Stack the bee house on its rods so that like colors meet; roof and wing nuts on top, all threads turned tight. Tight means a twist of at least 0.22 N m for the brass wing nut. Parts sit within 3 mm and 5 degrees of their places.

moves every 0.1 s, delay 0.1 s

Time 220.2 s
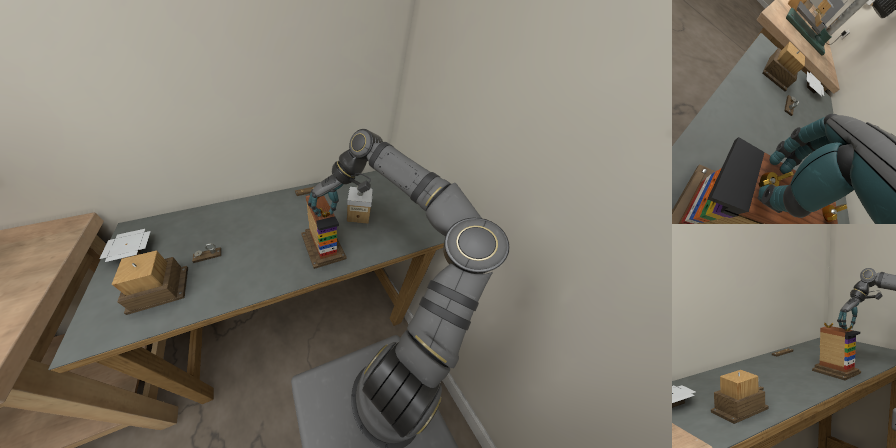C543 R488603376501600500401501514021t513522604i520556605m505557605e557568311

R498500500500570501500
R498500500500570501500t500501500m500498500
R498500501501570500500
R498502502500570500500
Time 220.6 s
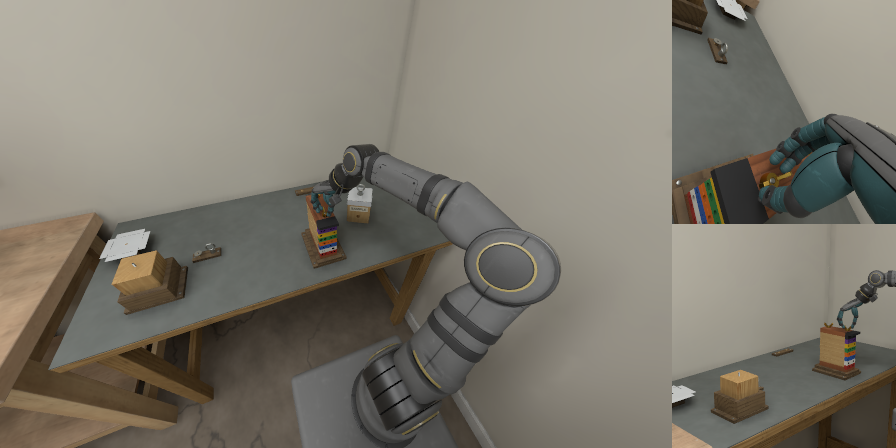C543 R488602376500600500437500578021t512522604i520556605m505557606e546551290

R498504503500570500500m500497500
R499505503500569501500t501502500
R500504504500570500500m500497499
R501502504501570500500t502501500m500497499
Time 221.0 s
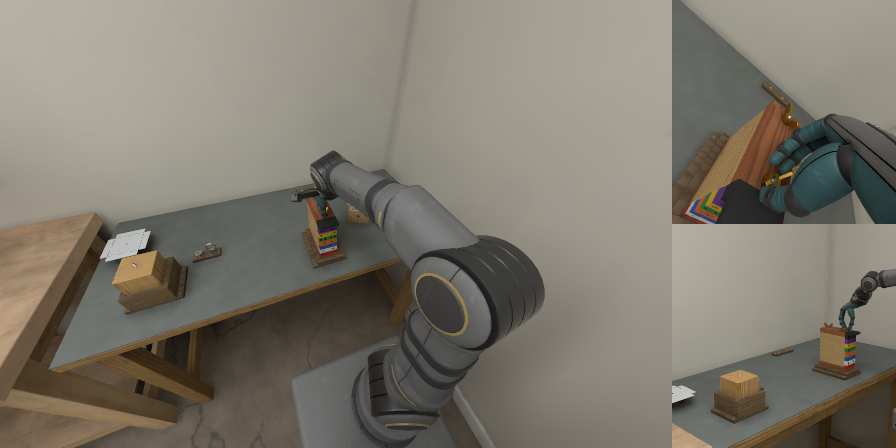C543 R488603377500600499516501599020t512523604i520556605m506556606e524546281

R501500504501571500500
R501499503501570500500e420520515
R501499502501570500500
R501500502501569500500e432537535
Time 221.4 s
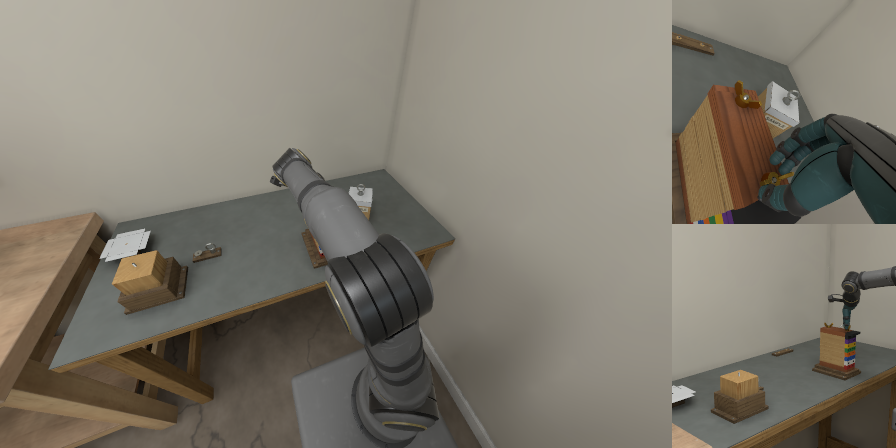C543 R488603378500600500580500561020t513523604i520556605m506555606e500550285

R501499501500564500500
R500492501500540500500
R500485500500509499500m499499499
R500483499500474499500e521482482
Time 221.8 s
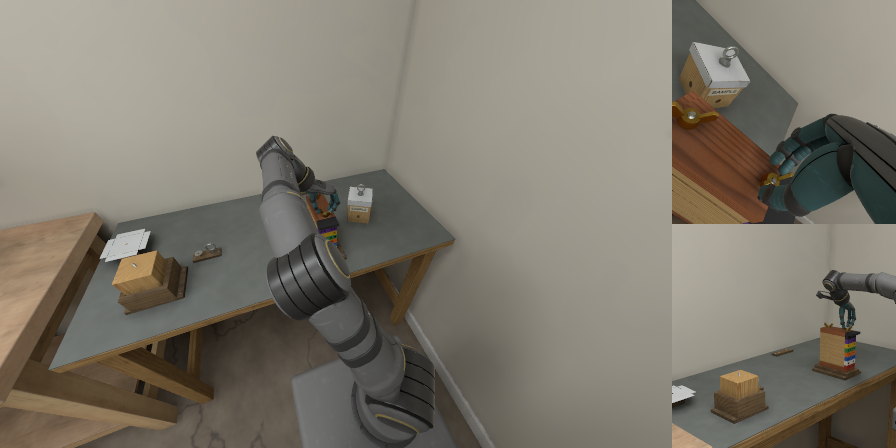C543 R488601378500600500597500523020t513523604i520556605m506555605e488560294

R500488498500449500500e545466466
R500495498499433500500t499500500m500501500e567460463
R499499498499426500500e582465470
R499501498500424500500
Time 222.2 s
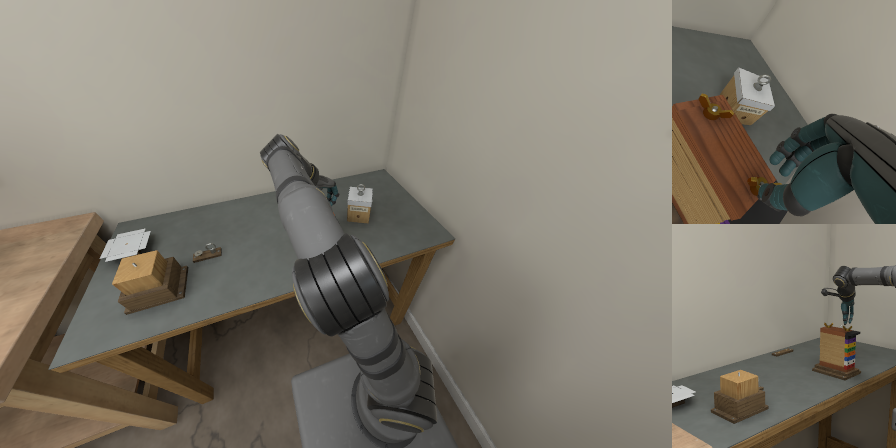C543 R488598377500600499560500580019t513523604i520556605m505555605e504549285

R498501498500424500500
R499501498501424500500
R500500498501424500500
R502498498501424501500
